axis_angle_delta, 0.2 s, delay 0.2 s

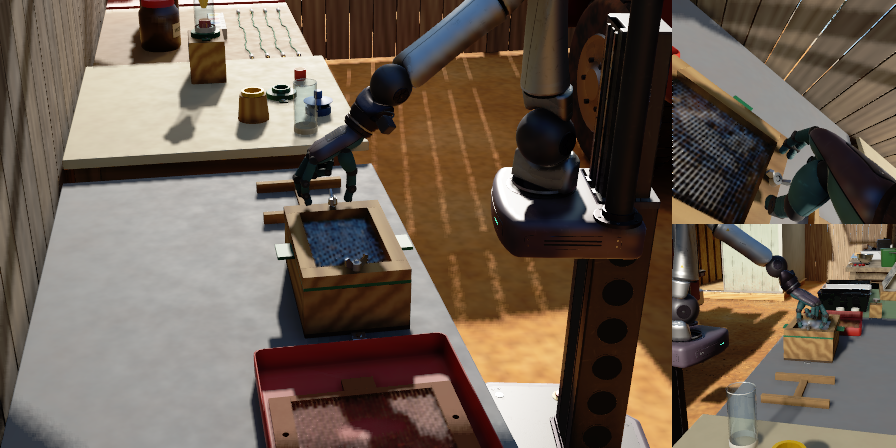R 485 174 137, 3 0 -100, 98 20 3, 60, tips 15 9 124, 24 84 125, 7 84 125, -10 40 63, -21 39 58. Base. Camera 399 1802 870, 4 -90 -44, -100 -4 0

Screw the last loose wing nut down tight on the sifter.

position: 0.7 0.1 0.0; rotation: -0.03 1.00 0.00 1.2; thumb: 0.0 0.0 0.0; index: 0.0 0.0 0.0; middle: 0.0 0.0 0.0; ring: 0.0 0.0 0.3; little: 0.0 0.0 0.2
base: 0.0 0.0 0.0
